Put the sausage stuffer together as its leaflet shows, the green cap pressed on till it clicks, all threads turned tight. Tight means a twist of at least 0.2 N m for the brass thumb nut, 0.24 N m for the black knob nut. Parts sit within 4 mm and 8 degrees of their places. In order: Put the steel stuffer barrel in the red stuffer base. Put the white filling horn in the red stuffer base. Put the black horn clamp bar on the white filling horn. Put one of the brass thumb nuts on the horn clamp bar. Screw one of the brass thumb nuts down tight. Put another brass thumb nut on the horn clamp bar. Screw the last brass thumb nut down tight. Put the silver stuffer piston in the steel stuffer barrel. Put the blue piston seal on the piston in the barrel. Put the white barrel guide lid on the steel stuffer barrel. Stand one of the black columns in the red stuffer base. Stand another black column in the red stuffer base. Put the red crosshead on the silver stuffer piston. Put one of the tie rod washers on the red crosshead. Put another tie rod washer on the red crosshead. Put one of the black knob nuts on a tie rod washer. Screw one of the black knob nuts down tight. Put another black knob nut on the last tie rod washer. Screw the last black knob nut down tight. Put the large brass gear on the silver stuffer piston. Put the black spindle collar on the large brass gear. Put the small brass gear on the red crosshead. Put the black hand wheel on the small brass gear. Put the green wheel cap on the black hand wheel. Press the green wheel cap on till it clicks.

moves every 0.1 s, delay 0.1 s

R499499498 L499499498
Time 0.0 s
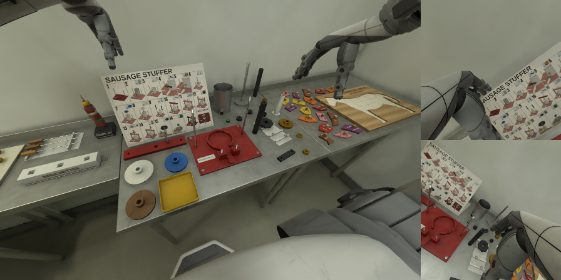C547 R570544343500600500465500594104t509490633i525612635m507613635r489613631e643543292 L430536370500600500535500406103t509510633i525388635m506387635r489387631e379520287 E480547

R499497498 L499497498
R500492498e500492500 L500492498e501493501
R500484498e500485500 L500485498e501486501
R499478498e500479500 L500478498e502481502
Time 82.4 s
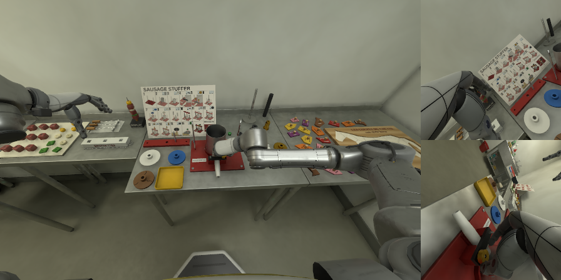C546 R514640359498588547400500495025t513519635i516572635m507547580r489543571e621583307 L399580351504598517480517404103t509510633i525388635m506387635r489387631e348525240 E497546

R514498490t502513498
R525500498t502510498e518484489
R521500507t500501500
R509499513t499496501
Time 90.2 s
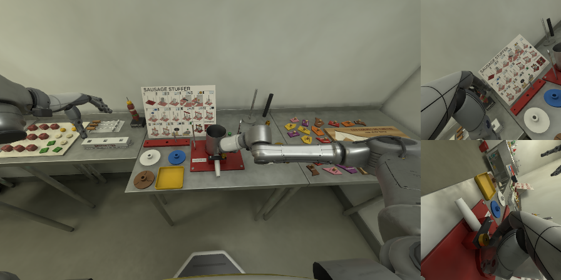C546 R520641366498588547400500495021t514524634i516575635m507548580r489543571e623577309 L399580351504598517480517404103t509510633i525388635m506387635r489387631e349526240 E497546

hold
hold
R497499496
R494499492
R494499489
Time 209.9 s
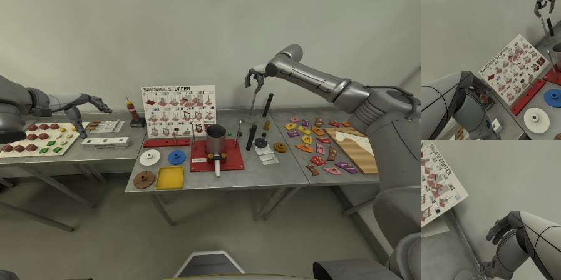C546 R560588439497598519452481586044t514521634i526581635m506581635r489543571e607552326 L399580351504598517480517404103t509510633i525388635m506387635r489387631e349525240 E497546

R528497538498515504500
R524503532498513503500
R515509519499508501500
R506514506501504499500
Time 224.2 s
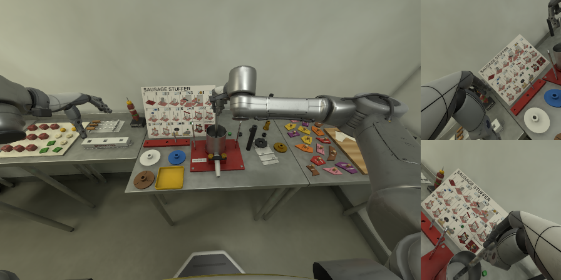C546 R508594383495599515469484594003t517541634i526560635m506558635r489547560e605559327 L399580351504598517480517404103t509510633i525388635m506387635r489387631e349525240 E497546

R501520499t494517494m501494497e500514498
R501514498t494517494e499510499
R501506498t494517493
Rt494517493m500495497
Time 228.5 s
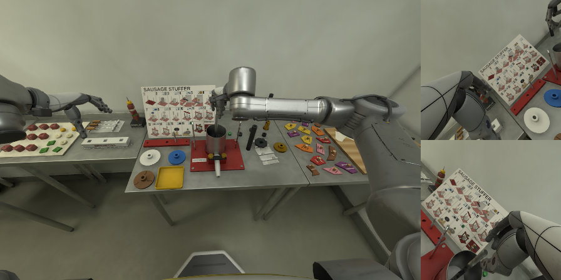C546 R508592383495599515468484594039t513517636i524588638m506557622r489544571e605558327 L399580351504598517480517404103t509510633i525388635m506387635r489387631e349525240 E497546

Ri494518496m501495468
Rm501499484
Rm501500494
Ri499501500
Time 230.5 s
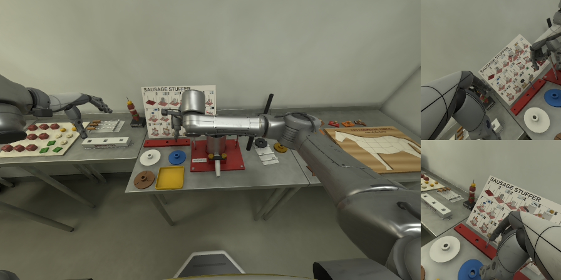C546 R457613371469594489469501595033t513516634i516582635m507547580r489544571e568580333 L400580351504598517480517404103t509510633i525388635m506387635r489387631e349525240 E497546

R501551498500500502500t500501500i500503500r500500501e498532488
R502549498e498530487
R502545499m501500500e497526488
R501538499501500500500
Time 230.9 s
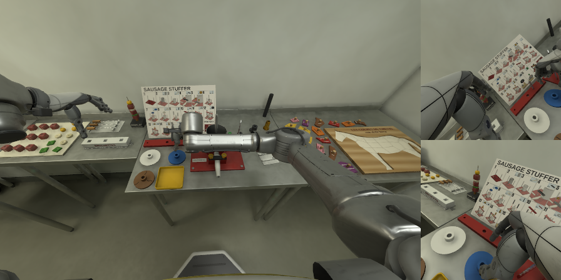C546 R456635370467594489469501595033t513516634i516585635m506547580r489543572e567592328 L400580351504598517480517404103t509510633i525388635m506387635r489387631e349525240 E497546

R501528499
R502517500
R502507499
R502501499
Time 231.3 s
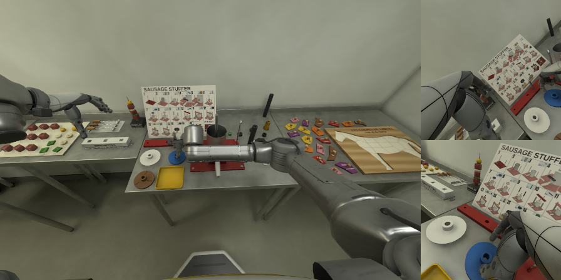C546 R456646370467594489469500595033t513517634i516585635m507547580r489543572e567597326 L400580351504598517480517404103t509510633i525388635m506387635r489387631e349525240 E497546

hold
hold
R501506499t500502500i500497500
R501513499t501505500i500494500
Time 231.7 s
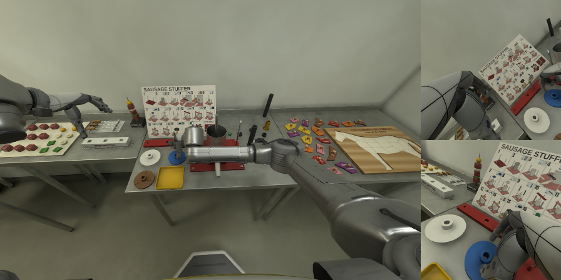C546 R456648370467594489469500595031t513518634i516584635m507547580r489543572e567598326 L400580351504598517480517404103t509510633i525388635m506387635r489387631e349525240 E497546

R501515499t502508500i500491500
R501511499t502510500i500490500
R501505499t502510500i500489500
R501501499t501509500i500489500
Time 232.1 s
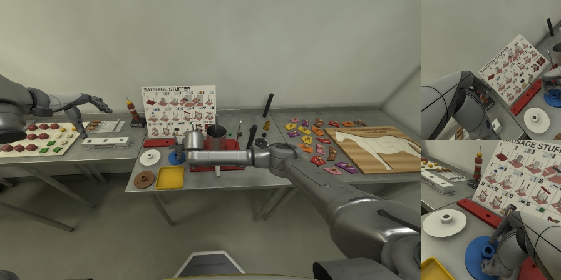C546 R456652370467594489469500595016t515528634i517573635m507547580r489543572e566601324 L400580351504598517480517404103t509510633i525388635m506387635r489387631e349525240 E497546

Rt501509500i500495500
Rt500499500
Rt500504498i501493498m500500499r500500499
Rt501509497i502488496m500500496r500500497
Rt501514496i502486495
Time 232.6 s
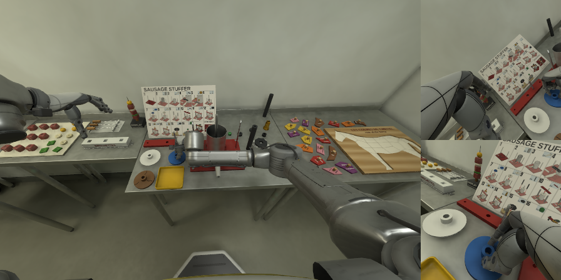C546 R456652370467594489469500595012t515530634i517568636m507547579r489543571e566601324 L400580351504598517480517404103t509510633i525388635m506387635r489387631e349525240 E497546

Rt501514496i502487496m500500497r500500497
Rt501515496m500500497r500500497
Rt501514496m500500497r500500497
Rt501514496i502487496m500500497r500500497
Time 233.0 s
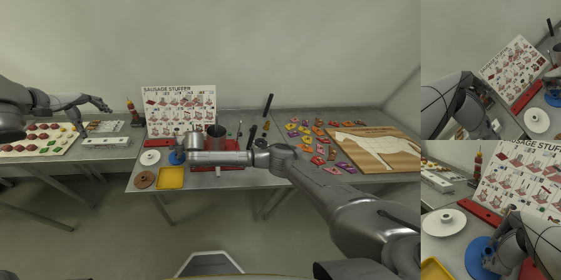C546 R456652370467594489469500595010t515531634i517568635m507547575r489543567e566601324 L400580351504598517480517404103t509510633i525388635m506387635r489387631e349525240 E497546

Rt501514496m500500497r500501497
Rt501514497m500500497r500501497
R501498500t501514497m500500497r500501497
Rt501514496m500500497r500501497
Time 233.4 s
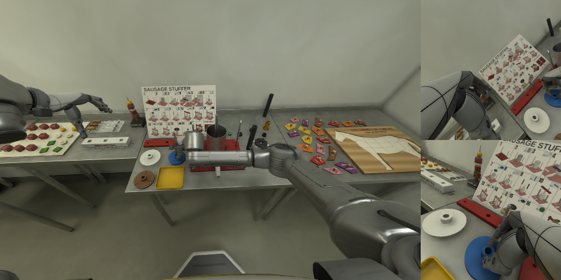C546 R456652370467594489469500595010t515531634i517568635m507548571r489544563e566601324 L400580351504598517480517404103t509510633i525388635m506387635r489387631e349525240 E497546

Rt501514496m500501497
Rt501514496r500501499
Rt501514496r500501499
R501491499t501514496
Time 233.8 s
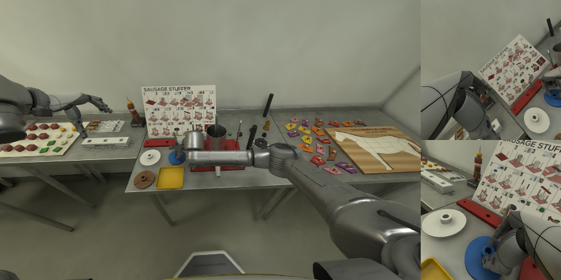C546 R456652371467594489469500595011t515531634i517568635m507548568r489546561e566601324 L400580351504598517480517404103t509510633i525388635m506387635r489387631e349525240 E497546

R501478499t501514496e501487508
R501464499t501514496e503479512
R501451499t501514496e503473514
R501443499t501514496e502469515
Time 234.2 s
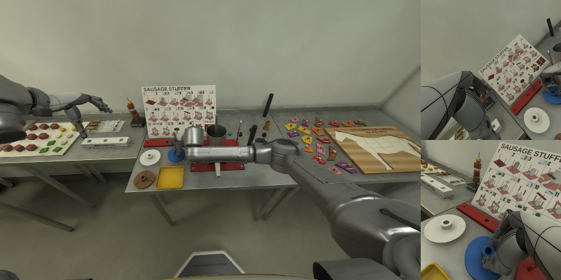C546 R456641371467594490469500595011t515531634i517568635m507549568r489546560e567593328 L400580351504598517480517404103t509510633i525388635m506387635r489387631e349525240 E497546

R501441499t501514496e501467515
R501442498t501514496e499466514
R501441499t501514496e499465513
R501441499t501514496e497464512
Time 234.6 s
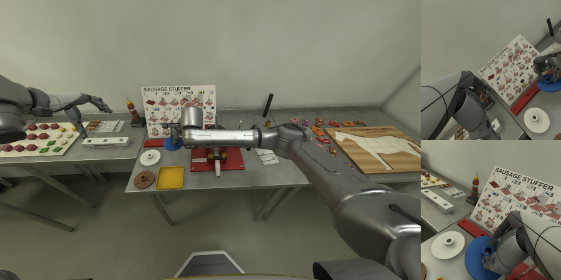C546 R456617370467594490469500595011t515531634i517568635m507549568r489546560e568580334 L400580351504598517480517404103t509510633i525388635m506387635r489387631e349525240 E497546

R501442499t501514496e496463511
R510447501500503500500t501514496e502468508
R525457505500507500500t501514496e514475504
R540469509499511500500t501514496
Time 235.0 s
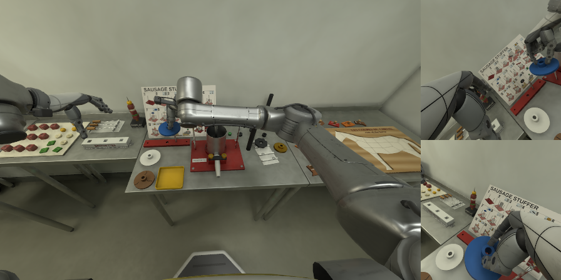C546 R459594371467594491472499596011t515531634i517568635m507549568r489546560e571566337 L400580351504598517480517404103t509510633i525388635m506387635r489387631e349525240 E497546

R550481511499513500500t501514496
R555489512499515500500t501514496
R556491513500515500500t501514496e536494492
R556491513500515499500t501514496
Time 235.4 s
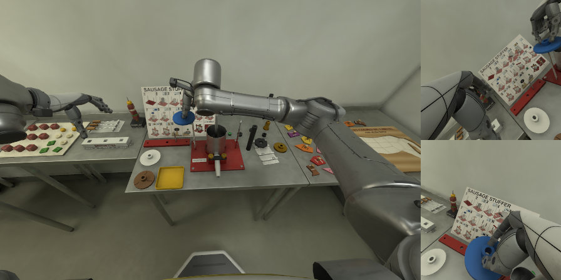C546 R482586377464593498495500600011t515531634i517568635m507549568r489546560e586564334 L400580351504598517480517404103t509510633i525388635m506387635r489387631e349525240 E497546

R556491513499516499500t501514496
R554492512499515499500t501514496
R549494511499514499500t501514496
R537501508500510500500t501514496
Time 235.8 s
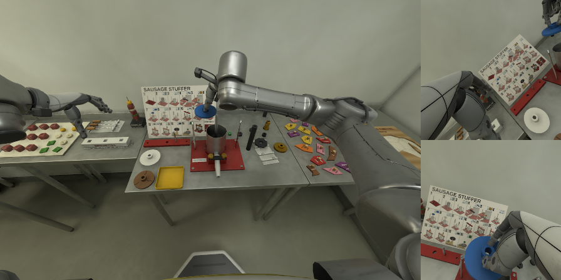C546 R501583382465594504514501599011t515531634i517568635m507549568r489546560e599562329 L399580351504598517480518404103t509510633i525388635m506387635r489387631e349525240 E497546

R519511504500505500500t501514496
R506514501t501514496
Rt501514496
R501501499t501514496
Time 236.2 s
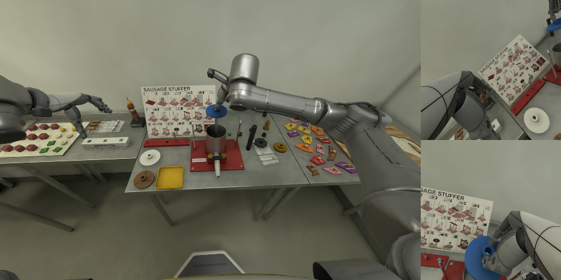C546 R508587384465594506521501598011t515531634i517568635m507549568r489546560e602564328 L399580351504598517480517404103t509510633i525388635m506387635r489387631e349525240 E497546

Rt501514496
Rt501514496
Rt501514496
Rt501514496
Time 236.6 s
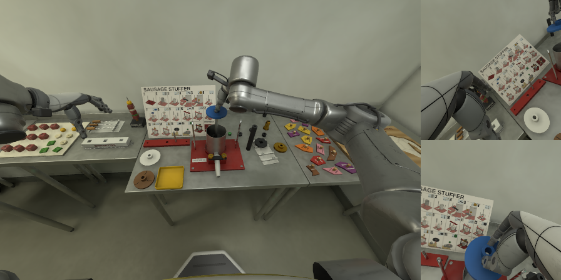C546 R508587384466594506521501598011t515531634i517568635m507549568r489546560e602564328 L399580351504598517480517404103t509510633i525388635m506387635r489387631e349525240 E497546

R501500499t501514496
R502501498t501514496
R502502498t501514496
R502503498t501514496e500499500
R501504499
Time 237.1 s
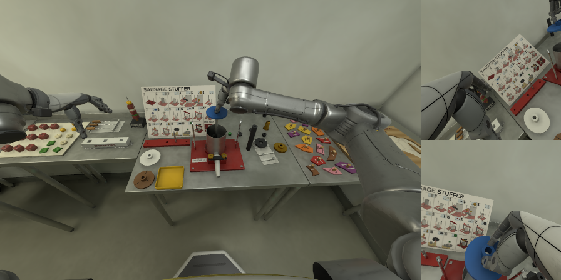C546 R509588384466594506521501598011t515531634i517568635m507549568r489546560e603565327 L399580351504598517480517404103t509510633i525388635m506387635r489387631e349525240 E497546

R501504499
R501505499
R501504499
hold
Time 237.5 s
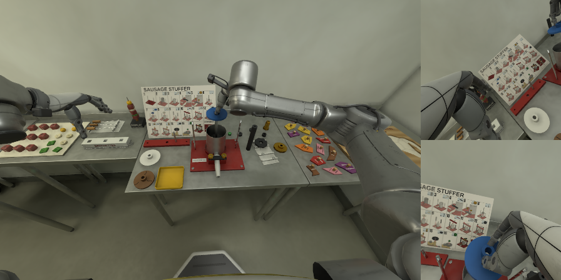C546 R508590384466594506521501598011t515531634i517568635m507549568r489546560e603566327 L399580351504598517480517404103t509510633i525388635m506387635r489387631e349525240 E497546

hold
R501500499
hold
hold
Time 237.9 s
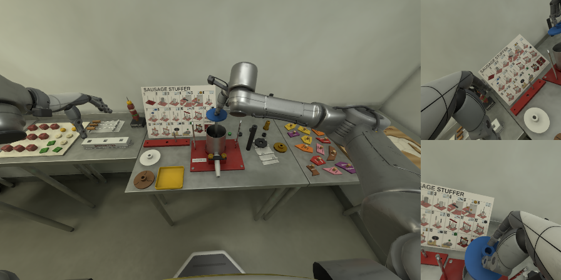C546 R508591384466594506521501598011t515531634i517568635m507549568r489546560e603566327 L399580351504598517480517404103t509510633i525388635m506387635r489387631e349525240 E497546

hold
R502509498
R502521498
R502528499
R502530499501501501500
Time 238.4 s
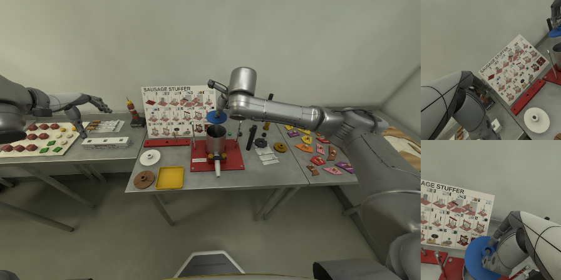C546 R509596384466594506521501598011t515531634i517568635m507549568r489546560e603571326 L399580351504598517480517404103t509510633i525388635m506387635r489387631e349525240 E497546

R502531498
R502529498e502517494
R502522499501500501500e502511495
R502515499
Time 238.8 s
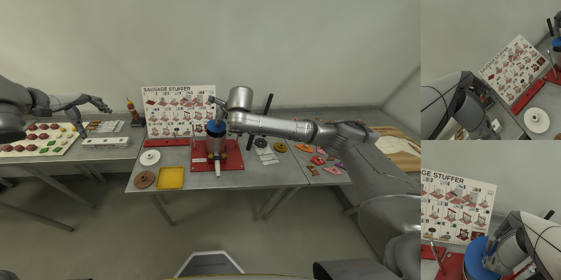C546 R509610384465593507521500598011t515531634i517568635m507549568r489546560e604578323 L399580351504598517480517404103t509510633i525388635m506387635r489387631e349525240 E497546

R502508498
hold
hold
hold
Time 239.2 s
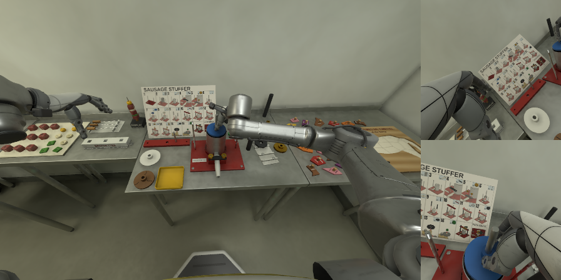C546 R509613384465593508521500598011t515531634i517568635m507549568r489546560e604580322 L399580351504598517480517404103t509510633i525388635m506387635r489387631e349525240 E497546

R501500499
R502501499
R502503499
R502504499
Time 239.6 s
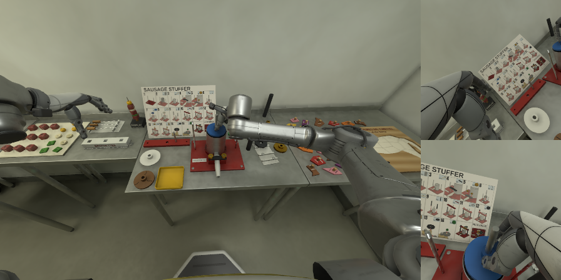C546 R509613384465593508521500598011t515531634i517568635m507549568r489546560e604580322 L399580351504598517480517404103t509510633i525388635m506387635r489387631e349525240 E497546

R501504499
R501503499
R502503499
R502504499
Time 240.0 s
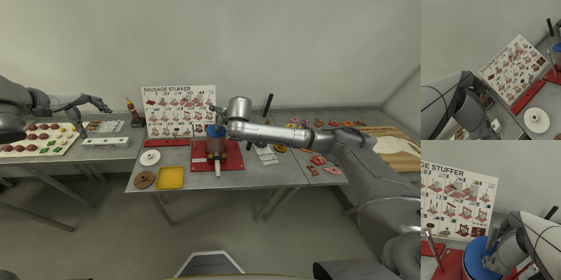C546 R509615384465593507521500598011t515531634i517568635m507549568r489546560e604581322 L399580351504598517480517404103t509510633i525388635m506387635r489387631e349525240 E497546

hold
R501501499
hold
hold
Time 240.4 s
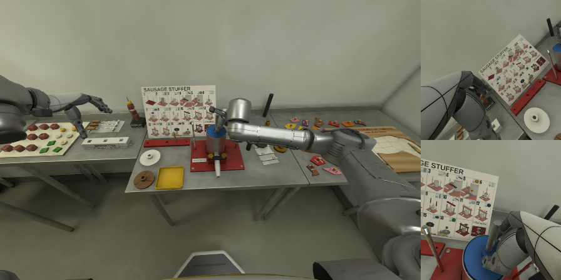C546 R509617384465593508521500598011t515531634i517568635m507549568r489546560e604582321 L399580351504598517480517404103t509510633i525388635m506387635r489387631e349525240 E497546

hold
R501505499498500499500
R501511500496500499500
R501512500
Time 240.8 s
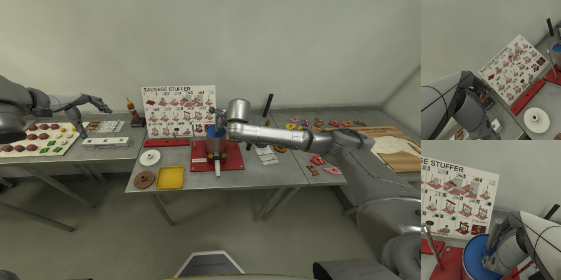C546 R509620384466594504521503598011t515531634i517568635m507549568r489546560e603583322 L399580351504598517480517404103t509510633i525388635m506387635r489387631e349525240 E497546

R501509499498499500500
hold
R501500499499500500500
hold
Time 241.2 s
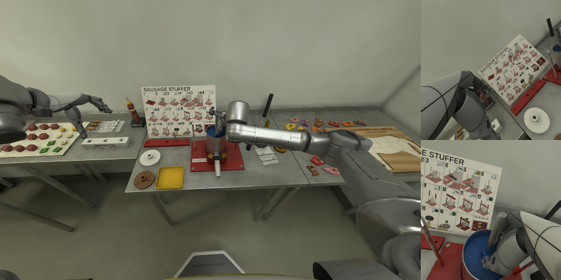C546 R509622384466594502521505598011t515531634i517568635m507549568r489546560e603584321 L399580351504598517480517404103t509510633i525388635m506387635r489387631e349525240 E497546

R501499499
hold
Li499500500m500507500r500502500
Li496500500m499528494r499521500
Li493500500m499554474r499555485
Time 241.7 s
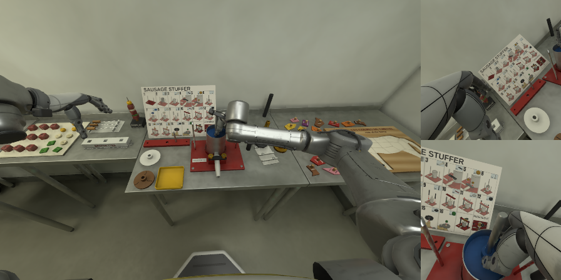C546 R509622384466594502521505598011t515531634i517568635m507549568r489546560e603584321 L399580351504598517480517404096t509510633i522388635m506408632r488402632e349525240 E497546

Li493500500m500554451r500562458
Lm501532458r501542444
Lm501510477r502514459
Lm501502492r501502482
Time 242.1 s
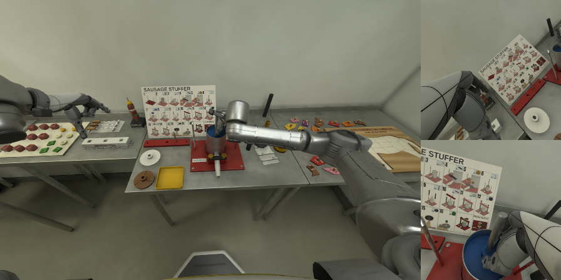C546 R509622384466594502521505598011t515531634i517568635m507549568r489546560e603584321 L399580351504598517480517404073t509510633i517388634m506452586r489457577e349525240 E497546

Lm500501494r500500494
Lm500500496r500500498
Rt502513497i502488497 Lt501497501i500503501
Rt501506499i501495499 L502497500500500499500t501494501i500509502
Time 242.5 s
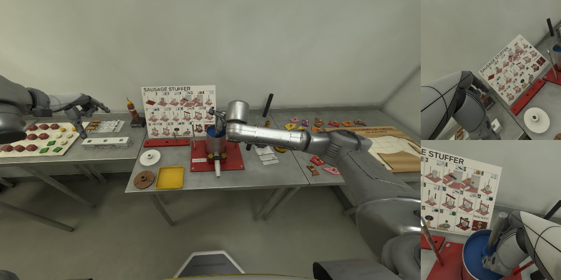C546 R509622384466594502521505598011t515531634i517568635m507549568r489546560e603584321 L399580351504598517480517404072t509510633i517388634m507453580r489457572e349525240 E497546

Rt500499500i499500500 L504494501499499498500t502491500i500512501
Ri500500499 L507509506498497496500t502490500i500512500
Rt500499500i500500499 L512531511496496494500t502490500i500510500
Ri500501500 L514547514495495493500t502490500i500510500
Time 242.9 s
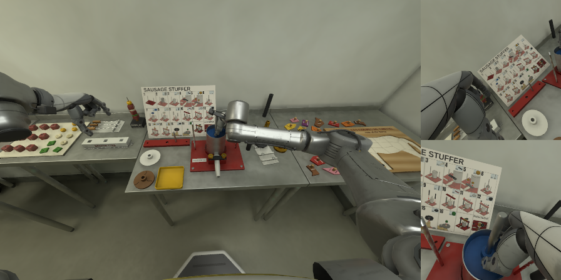C546 R509622384466594502521505598014t515529634i517570635m507549568r489546560e603584322 L402586354509599514484515402052t511497634i517404635m507453580r489457572e348531246 E497546

Rt500498500i500502500 L515550514496495493500t502490500i500505500
R501490499i500503500m500499502r500499502 L515550513496495493500t502491500i500504500
R501477498i500503500m500499506r500499506 L516549512496495493500t501496500i500504500
R502463498m500498508r500499507e500477509 L516548512496494493500t500501500i500501500
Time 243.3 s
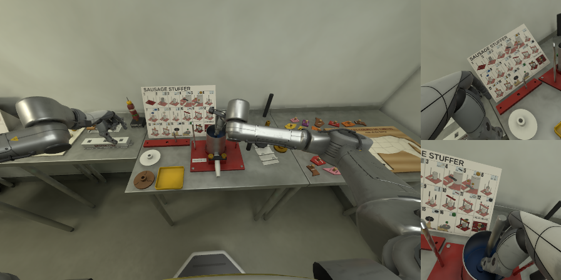C546 R509616384466594502521505598016t515528634i517573635m507547572r489545564e603581322 L409610360520598507494508401038t513486634i517412636m507453580r489457572e348550256 E497546

R502452499m499499508r500499506e499470511 L515550513496494493500t500491499i500510499m500500498r500500499
R502446499m499500503r500499505e498467511 L515550513497495493500t500500501i500502500m501500500r500500499
R504445498m500500502r500499504e501467508 L515550513497495493500t500499500i500503500m500500501
R518456495501497498500m500500503 L513547511497495493500i500497500m500500501r500500501
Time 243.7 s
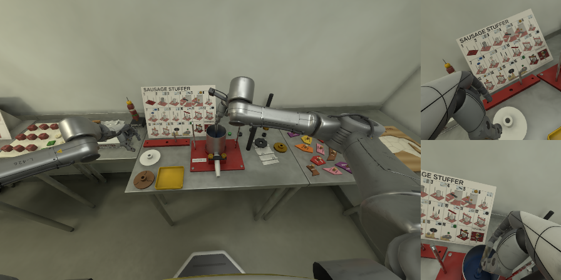C546 R510596384466594503521505598016t515527634i517574635m507546577r489544570e604568326 L415629366529596503501503400034t513485634i517416635m507453580r489457571e352570264 E497546

R536471491503494496500m500500502 L511541509497496495500r500500501
R548484488503493495500m500501502 L508532504499497497500
R553491486503492495500 L505522501500499499500
R553494486504492494500 L501513499
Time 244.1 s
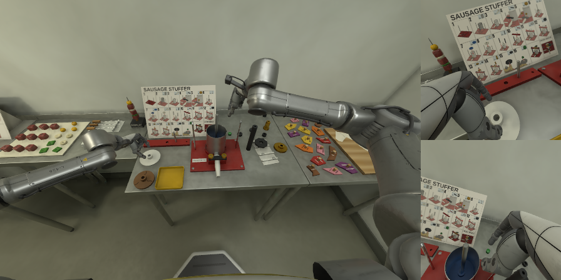C546 R527588380472596504512499599017t515527634i517574635m507547579r489544571e619561317 L418643368534594501505500400035t513485634i517414635m507453580r489457572e356581267 E497546

R553493487504492494500
R552494487503492495500e539481460
R552494486503491495500e537478457
R553494486504491494500e534477454 Le500499503
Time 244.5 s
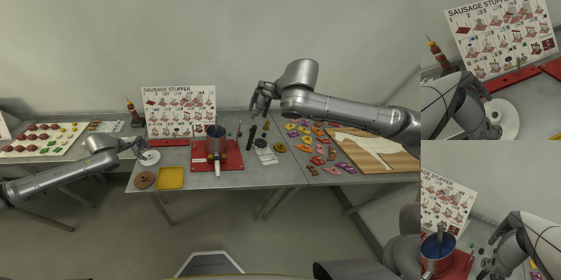C546 R550586375479598507499493600017t515527634i517574635m507547580r489544571e637554299 L418645368534594502505500400035t513485634i517414635m507453580r489457572e356583267 E497546

R553495486504492494500e530477452
R552494487504492495500e526472450
R552495487503492495500
R552494486503492495500
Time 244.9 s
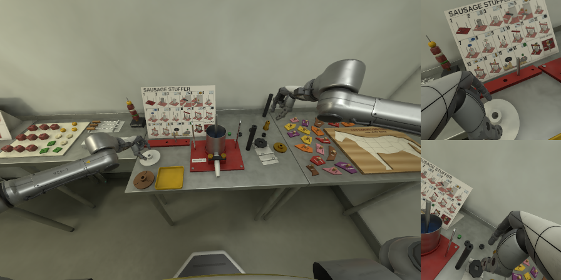C546 R572584369486598511486487598017t515527634i517574635m507547580r489544571e648541277 L418645369534594502505500400035t513485634i517414635m507453580r489457572e355582267 E497546

R552494486504492495500
R549494487504493495500
R545494488503494495500
R536495490502495496500
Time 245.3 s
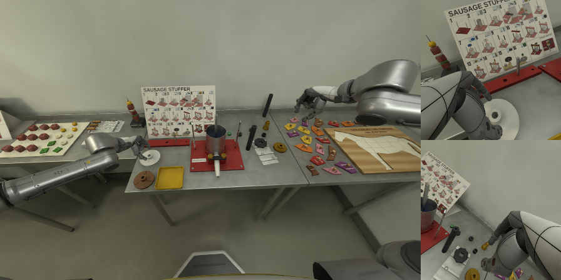C546 R593582365492599515474484595017t515527634i517574635m507547580r489544571e651526257 L418645369534594502505500400035t513485634i517414635m507453580r489457572e355582268 E497546

R527497493502496497500
R516499496501498498500
hold
R500499498
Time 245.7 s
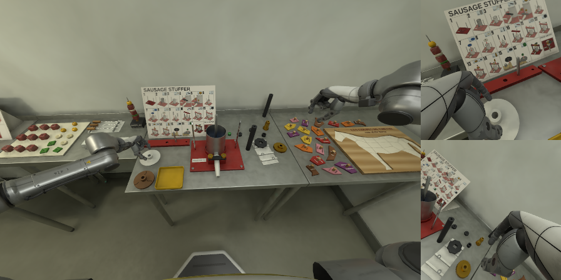C546 R601581363495598517470483594017t515527634i517574635m507547580r489544571e650521252 L418645369534594502505500400035t513485634i517414635m507453580r489457572e356582268 E497546

hold
hold
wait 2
R498500498
hold
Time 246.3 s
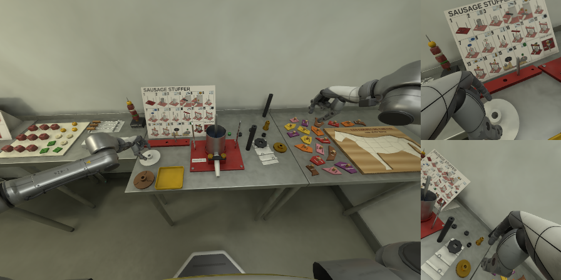C546 R601581363495598516470483594017t515527634i517574635m507547580r489544571e650520252 L418645369534594502505500400035t513485634i517414635m507453580r489457572e355582268 E497546

hold
R500499499
hold
L500502499t500498500i499502500
L499509500t501495500i500506500
L499515500t501492500i500509500
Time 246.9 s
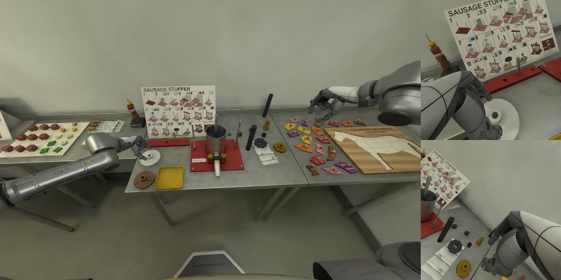C546 R601581363495599516470483594017t515527634i517574635m507547580r489544571e650521252 L418646369534594502505500400033t513484634i516415635m507453580r489457572e356583268 E497546

L500515500t501490500i500510500
L500512499t501491500i500510500
L500506499t501492500i500511500
Lt501491500i500505500
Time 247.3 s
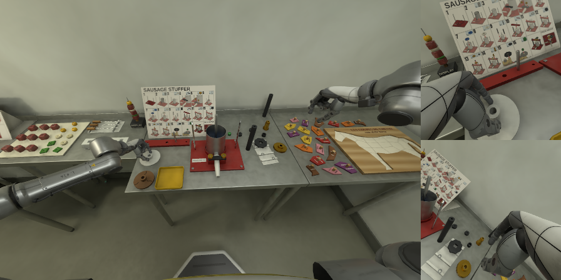C546 R601581363495599516470483594017t515527634i517574635m507547580r489544571e650521252 L418652369534594501505500400016t515473634i516427635m507453580r489457572e357587267 E497546

Lt499500500
Lt500493498i501508497m500500498r500500498
Lt501486495i503516494m500500496r500500497
Lt501483495i503517494r500500497
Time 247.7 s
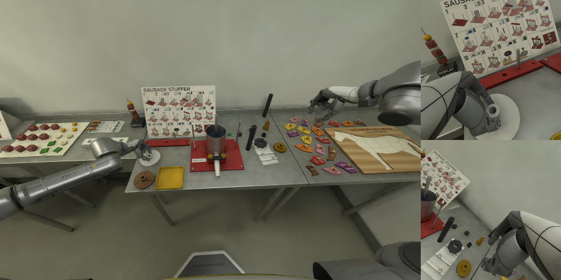C546 R601581363495599516470483594017t515527634i517574635m507547580r489544571e650521252 L418652369534594502505500400013t515471634i517431635m507453578r489457570e357587268 E497546

Lt502481495i503518495m500500497r500500497
Lt501481495m500500497r500500497
Lt501481495m500500497r500500497
Lt501481495i502518494m500500497r500500497
